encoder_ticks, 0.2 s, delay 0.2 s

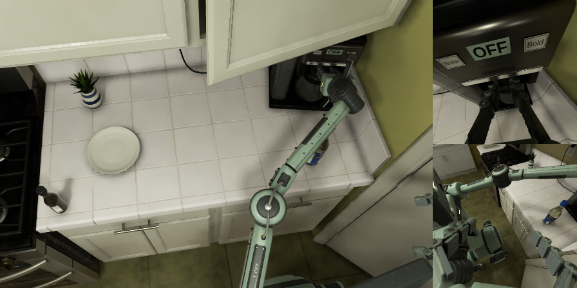R joints 102 80 -30 121 -35 93 20, 277 -202 335, 29 71 -64, 82 -54 -22, 116. L joints 105 -19 -79 33 -124 62 44, 797 -217 213, 80 -20 -57, -24 -97 0, 20. Torso joints 233. Camera 156 268 1108, 45 -10 -89, -19 -98 2
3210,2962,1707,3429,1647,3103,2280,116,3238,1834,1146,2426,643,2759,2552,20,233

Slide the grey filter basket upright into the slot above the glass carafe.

3210,2963,1707,3429,1647,3103,2280,116,3238,1838,1145,2434,643,2761,2554,60,233
